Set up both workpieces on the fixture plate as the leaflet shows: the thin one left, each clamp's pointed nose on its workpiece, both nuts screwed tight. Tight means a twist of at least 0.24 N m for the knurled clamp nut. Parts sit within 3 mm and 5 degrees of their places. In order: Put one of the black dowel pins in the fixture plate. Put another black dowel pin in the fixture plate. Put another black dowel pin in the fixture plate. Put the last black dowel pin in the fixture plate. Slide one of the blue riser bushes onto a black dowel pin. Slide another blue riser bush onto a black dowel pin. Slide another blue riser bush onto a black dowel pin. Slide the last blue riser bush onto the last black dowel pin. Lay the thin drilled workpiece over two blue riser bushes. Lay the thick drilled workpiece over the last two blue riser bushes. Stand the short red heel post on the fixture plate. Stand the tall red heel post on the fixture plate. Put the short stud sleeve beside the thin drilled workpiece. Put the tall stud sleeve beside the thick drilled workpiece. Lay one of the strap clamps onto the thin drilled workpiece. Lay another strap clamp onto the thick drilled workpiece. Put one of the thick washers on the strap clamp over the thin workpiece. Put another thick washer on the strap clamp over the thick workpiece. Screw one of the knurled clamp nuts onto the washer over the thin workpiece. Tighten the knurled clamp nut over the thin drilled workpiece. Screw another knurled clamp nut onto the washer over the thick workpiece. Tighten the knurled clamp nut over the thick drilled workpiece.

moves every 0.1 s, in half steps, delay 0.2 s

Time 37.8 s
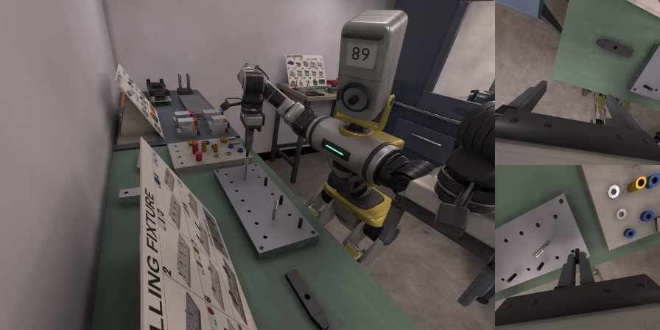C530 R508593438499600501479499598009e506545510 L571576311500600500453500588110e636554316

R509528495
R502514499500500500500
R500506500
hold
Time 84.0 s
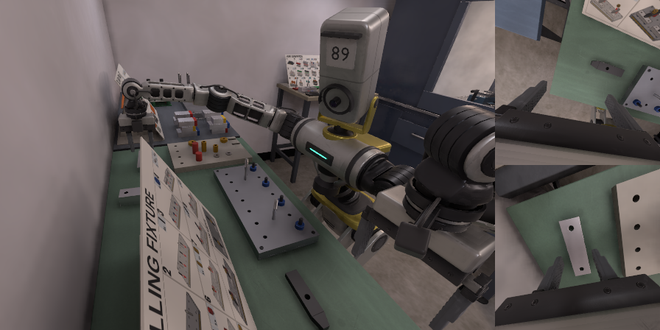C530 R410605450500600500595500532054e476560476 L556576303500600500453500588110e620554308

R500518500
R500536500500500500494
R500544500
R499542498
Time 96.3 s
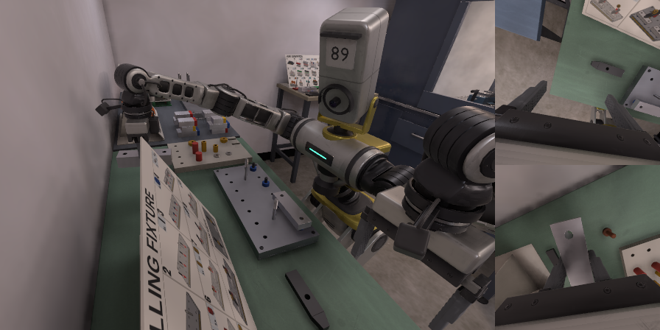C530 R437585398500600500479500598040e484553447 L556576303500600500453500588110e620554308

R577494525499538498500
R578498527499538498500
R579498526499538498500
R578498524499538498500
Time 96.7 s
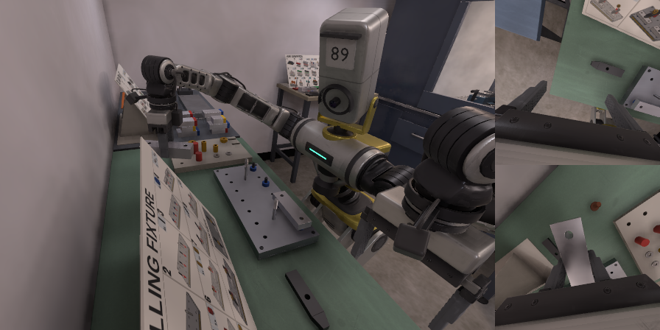C530 R451581403499600500504500600040e482547465 L556576303500600500453500588110e620554308

R578498524501538497500
R577498525501540497500e513482541
R576498523500540500500e516480539
R578498524500538500500e516482535
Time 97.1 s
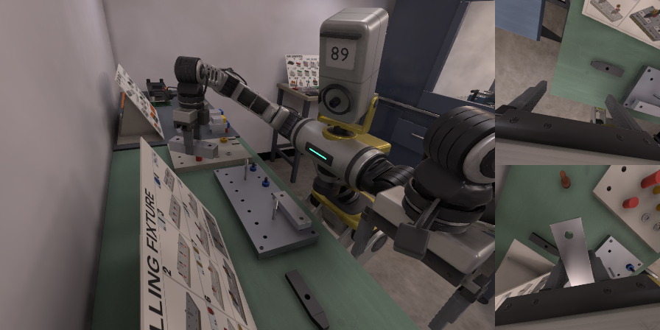C530 R468581408500600500532500595040e483545477 L556576303500600500453500588110e620554308

R578498524499538498500e517484532
R578498524499538498500e518482529
R578498524499538498500e520480525
R578498524501538497500e521478523
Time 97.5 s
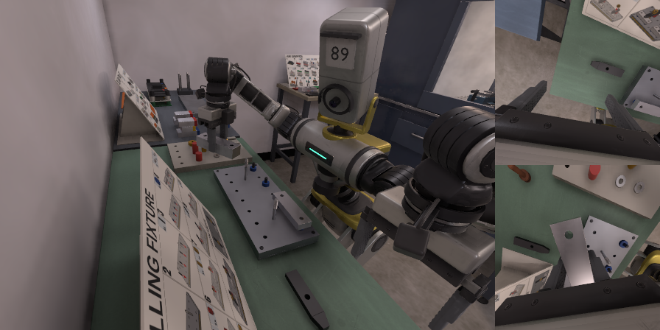C530 R485581414499600500559501581040e486541485 L556576303500600500453500588110e620554308

R576500523501538497500e523478522
R576502523500538500500
R573518522500536500500
R564548518499532498500
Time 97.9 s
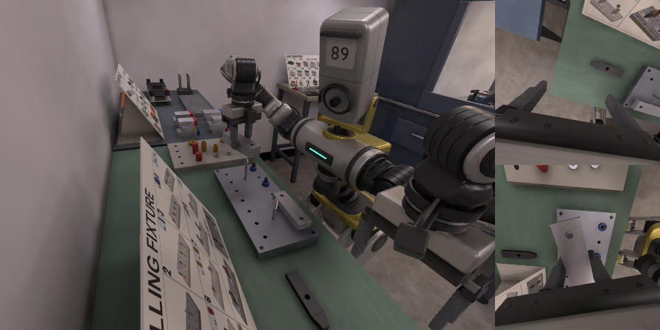C530 R502581419500600500579500561040e491536490 L556576303500600500453500588110e620554308

R546570514499524498500
R527572508499514498500e496506497
R511558503e494506494
R503536501
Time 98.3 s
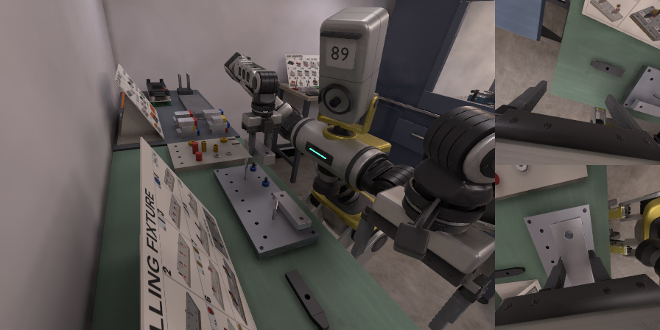C530 R515591424499600500591501541040e493535492 L556576303500600500453500588110e620554308

R502518499500500500500
R502508499
hold
hold
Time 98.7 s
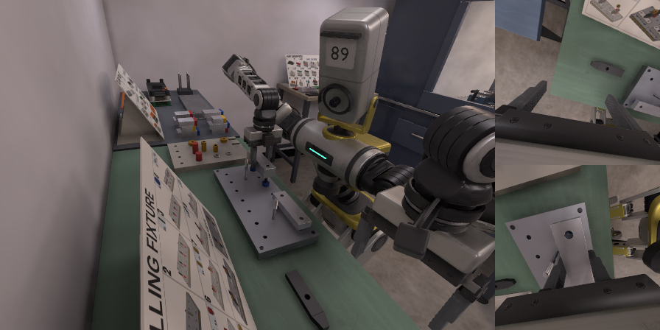C530 R517600424500600500592500538040e492536491 L556576303500600500453500588110e620554308

hold
R498504501
R498512501
R500520500
R500520500
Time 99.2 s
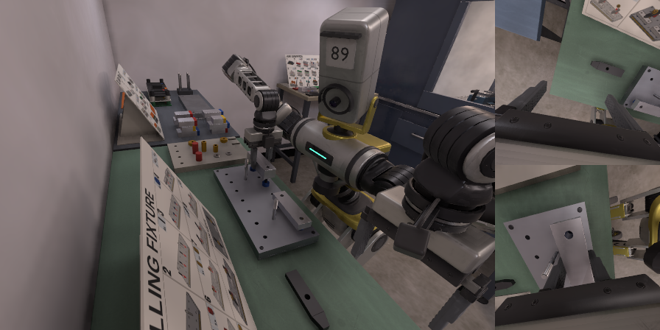C530 R517601424500600500592500539040e492536491 L556576303500600500453500588110e620554308

R500518500
R500514500
hold
R500500500
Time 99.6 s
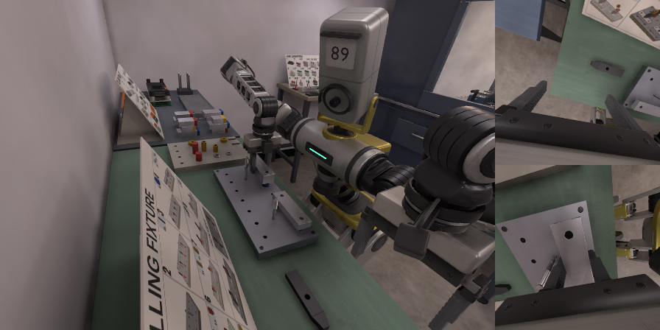C530 R517606424500600500592500538040e490537490 L556576303500600500453500588110e620554308

hold
hold
R500500500500500500515
R500500500500500500508
hold
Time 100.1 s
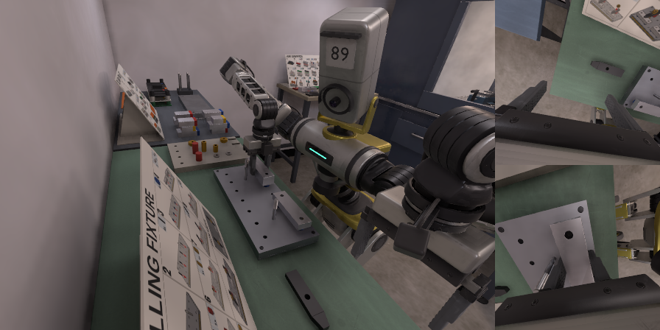C530 R517607424500600499592500539040e490538490 L556576303500600500453500588110e620554308

hold
R500496500
R500474500
R500446500
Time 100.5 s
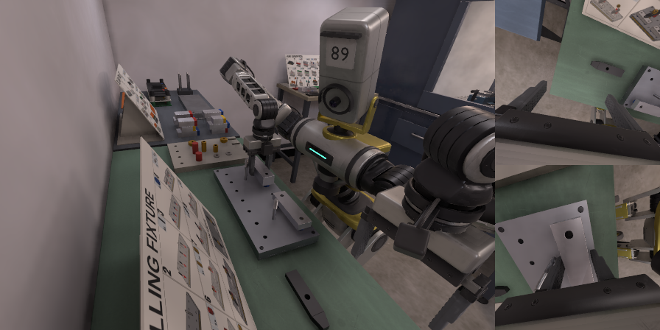C530 R517607424500600499592500539048e490538490 L556576303500600500453500588110e620554308

R498422501e525480516
R489410506502496499500e525482521
R457434521502480499500e504512534
R422468537500464500490e487542548
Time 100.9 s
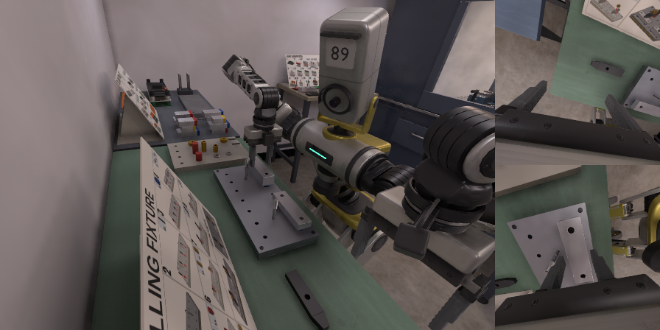C530 R516596424500600499592500538048e493535492 L556577303500600500453500588110e620554308

R404490546500458500500e482554552
R403498547501456502500e487552548
R402502545501454502500e491550539
R402502545501456502500e495544532
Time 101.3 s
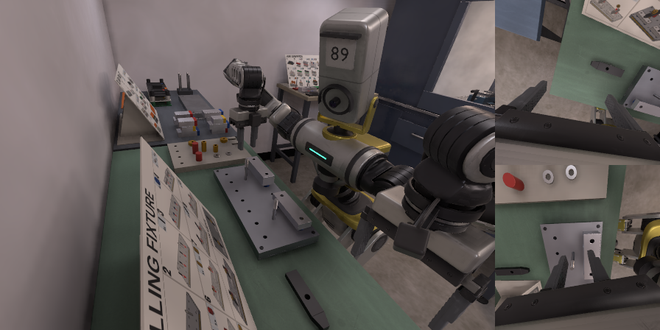C530 R502587431501600499581500558038e492542502 L556576303500600500453500588110e620554308

R401502548501456502500e496538527
R403504547501456502500
R408516544503458501500
R414530539501462502500
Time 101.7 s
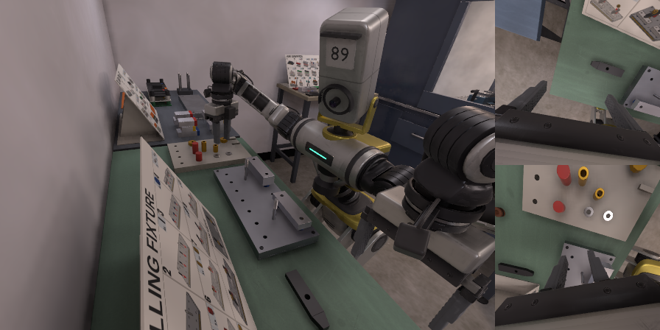C530 R481586441501600499558500582038e490552510 L556576303500600500453500588110e620554308

R438546528501472502500
R465552516501484502500
R483542507501492502500
R495528503
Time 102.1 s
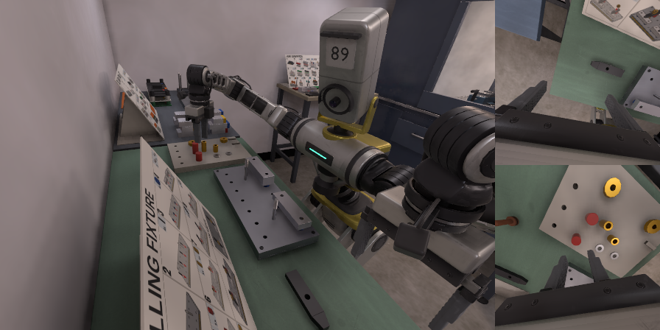C530 R464592449501600499534500594038e489559513 L556576303500600500453500588110e620554308

R500514500
hold
hold
hold
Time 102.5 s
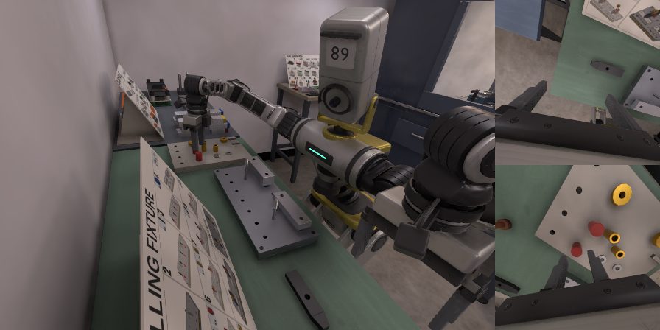C530 R462599450500600500530500595038e489562514 L556576303500600500453500588110e620554308

R500516500
R500530500500500500494
R498538501
R500538500e502506504
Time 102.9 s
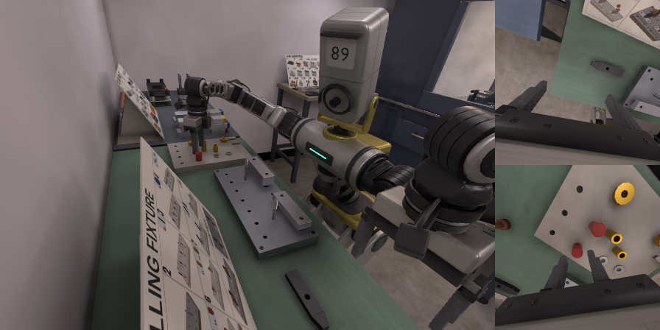C530 R462601450500600500530500595038e489562514 L556576303500600500453500588110e620554308

R500528500
R500516500
R500510500
R500506500
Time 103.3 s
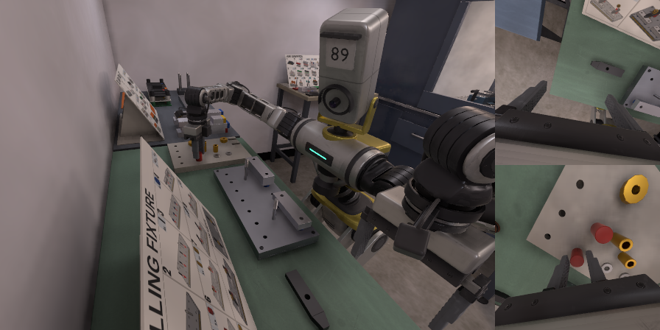C530 R462608450500600500530500595032e489564515 L556576303500600500453500588110e620554308

hold
hold
R500500500500500500477
hold
hold
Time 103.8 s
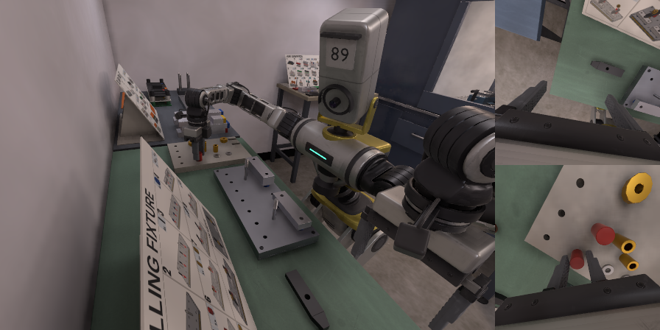C530 R462609450500600500530500595032e489565516 L556576303500600500453500588110e620554308

hold
R500498500
R500482500
R503466496
R517460473
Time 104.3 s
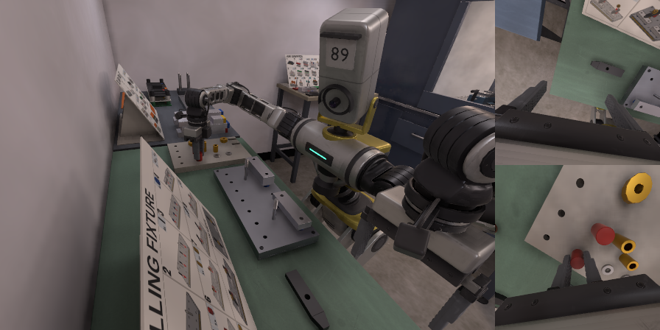C530 R462609450500600500530500595023e489565516 L556576303500600500453500588110e620554308

R533462446
R545474426
R551488416e480462441
R555496412
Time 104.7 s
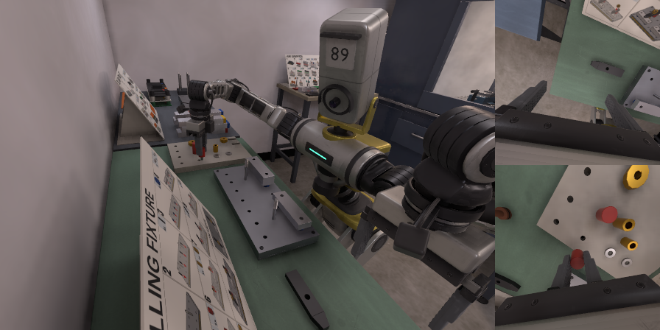C530 R466601442500600500530500595023e488561511 L556576303500600500453500588110e620554308

R555498412500500500500
R555500412
R555500412
R555500412e495472414
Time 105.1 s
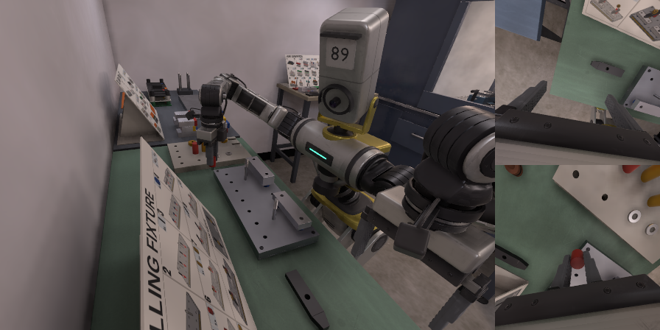C530 R479600423500600501530499595023e483553496 L556576303500600500453500588110e620554308

R554500410e501472411
R554498410e506478409
R555500412e510482408
R555500412
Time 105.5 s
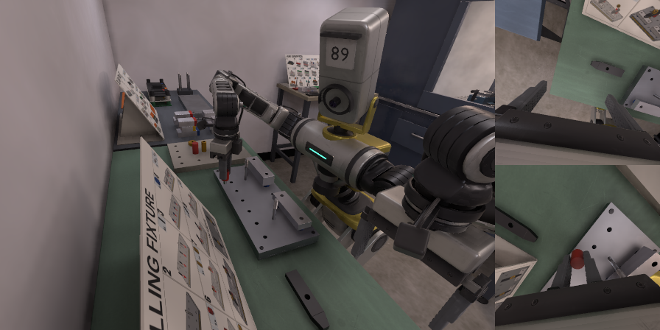C530 R491600403500600501530499595023e482547477 L556576303500600500453500588110e620554308

R555500412
R554500415
R550500419
R542502430
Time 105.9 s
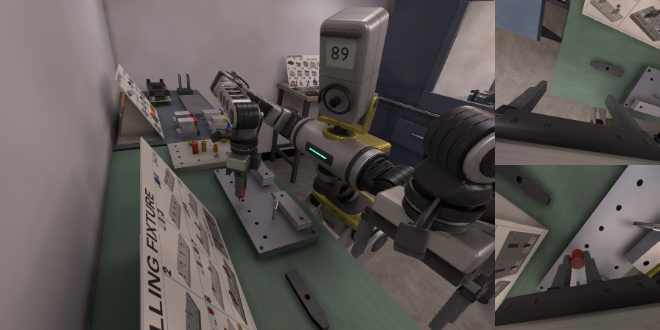C530 R503600384500600501530499595023e485544456 L556576303500600500453500588110e620554308

R533506446e528498447
R521508466
R511508483
R505506493
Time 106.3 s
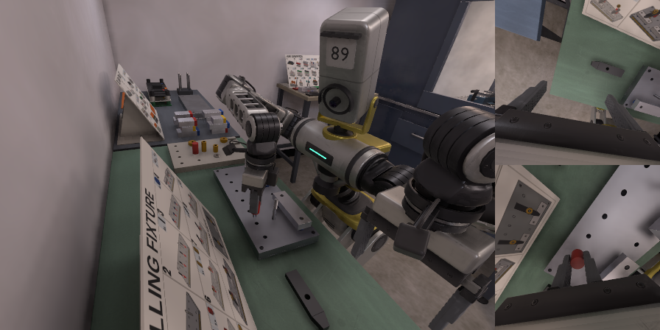C530 R512601370500600501530499595023e492545440 L556576303500600500453500588110e620554308

R501502497
hold
hold
hold
R500508500
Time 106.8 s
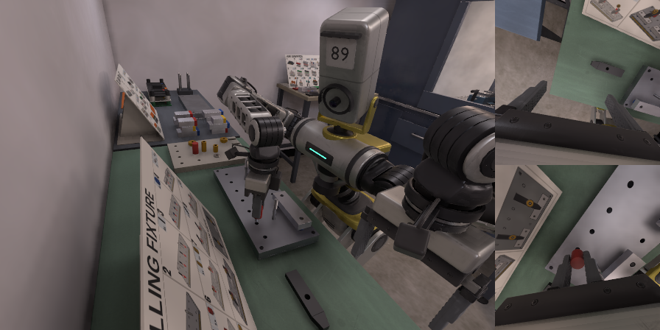C530 R513602368500600500530500595023e493545437 L556576303500600500453500588110e620554308

R500516500
R500520500
R500522500
R500520500
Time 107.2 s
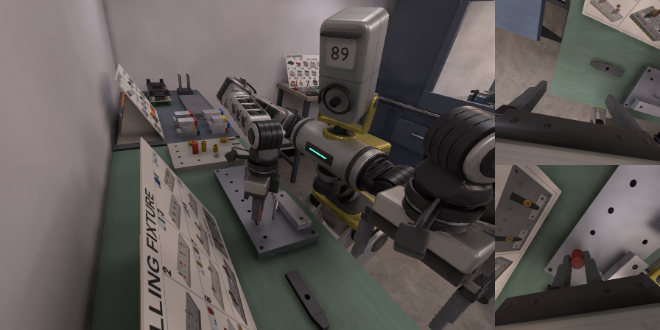C530 R513605368500600500530500595023e493546437 L556576303500600500453500588110e620554308

R500516500
R500508500
hold
hold
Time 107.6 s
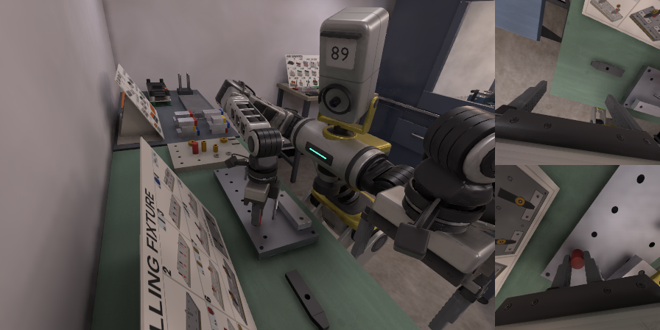C530 R513608368500600500530500595023e492547437 L556576303500600500453500588110e620554308

R500502500500500500514
R500502500500500500509
hold
hold
R500486500
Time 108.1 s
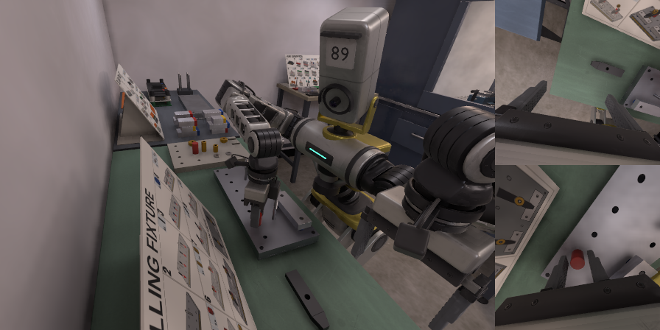C530 R513609368500600500530500595035e492548437 L556576303500600500453500588110e620554308

R500460500
R491442516500498500500
R473438544500496500500
R458450570500494500500
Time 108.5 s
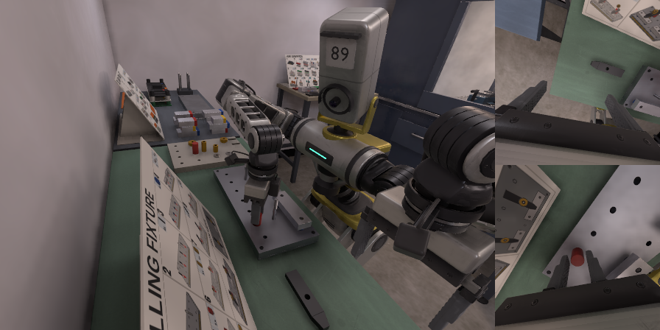C530 R513605368500600500530500595032e492546437 L556576303500600500453500588110e620554308

R450470585500492500500
R449488591500490500506e471498595
R447496592500490500500e475504595
R445500593502490499500e480514594
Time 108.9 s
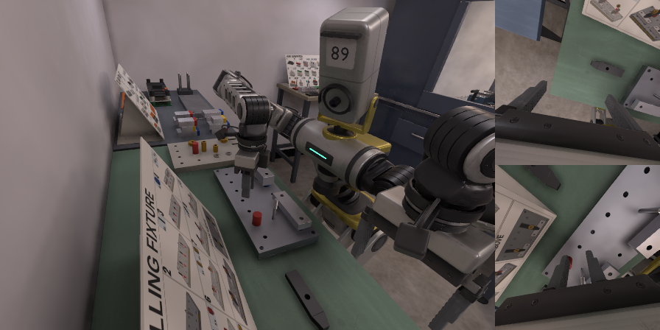C530 R505594382500600500526500597032e487543452 L556576303500600500453500588110e620554308

R445502593502490499500
R445500593503490501500
R447500592501490502500
R446500590500490500500
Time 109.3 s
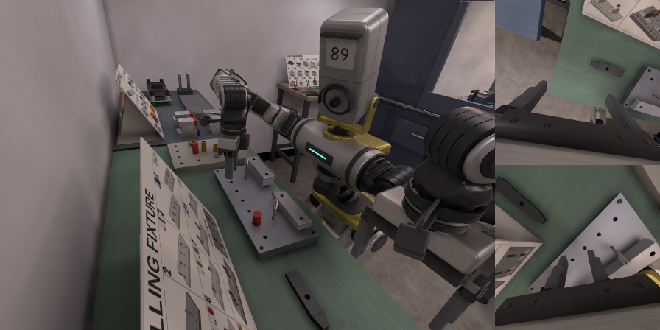C530 R493594402500600499518501598038e483546473 L556577303500600500453500588110e620554308

R447500592502490499500e509526586
R445500593503492501500e515524580
R445500593501492502500e520526576
R447500592500490500500
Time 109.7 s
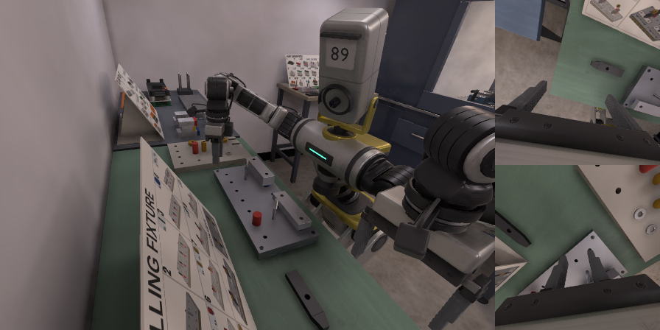C530 R481594422500600499511501599038e483552493 L556576303500600500453500588110e620554308

R447500592502490499500
R446500590503490501500
R447500587501492502500
R454502579500492500500
